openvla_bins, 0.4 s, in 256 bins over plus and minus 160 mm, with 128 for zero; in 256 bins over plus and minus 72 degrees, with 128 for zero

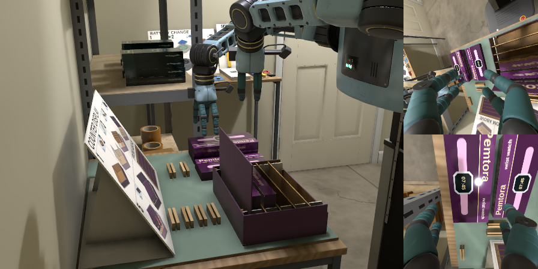R 12 -30 1295, 2 94 33, 22 32 -92, 112, tips 19 -64 131, 19 64 131, -19 63 131, -19 -64 131. L 120 -117 1020, 8 62 78, -9 78 -62, 43, tips 19 30 131, 19 -30 131, -19 -29 131, -19 30 131. Base. Camera 525, -2 -94 -34

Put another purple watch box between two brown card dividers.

129 156 138 129 128 129 255 128 128 128 128 128 128 128 128 128 128 128 128 128 128 128 128 128 128 100 128 128 128 128 128 128 128 128 128 128 128 128 128 128 128
